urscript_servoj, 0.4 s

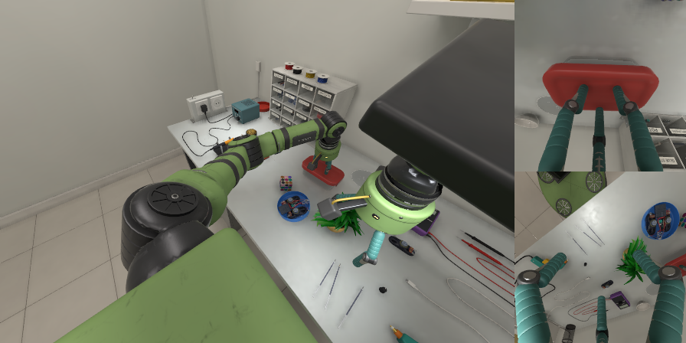R joints 99 7 -79 105 -78 99 -79, 342 54 248, 0 0 -100, 0 100 0, 102. L joints 62 37 -53 70 -125 86 -122, 623 292 82, 26 2 -97, -55 82 -13, 44. Torso joints 674. Camera 95 62 584, 42 54 -73, 79 -61 0
servoj([1.7327, 0.1153, -1.3808, 1.8397, -1.3586, 1.7250, -1.3858]) # right
rq_move(0) # right
servoj([1.0791, 0.6438, -0.9173, 1.2269, -2.1761, 1.5054, -2.1294]) # left
rq_move(145) # left
set_torso([0.674])

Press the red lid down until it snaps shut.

servoj([1.7298, 0.1097, -1.3845, 1.8155, -1.3609, 1.7272, -1.4042]) # right
servoj([1.0469, 0.6166, -0.8979, 1.1741, -2.2017, 1.4777, -2.1610]) # left
set_torso([0.673])
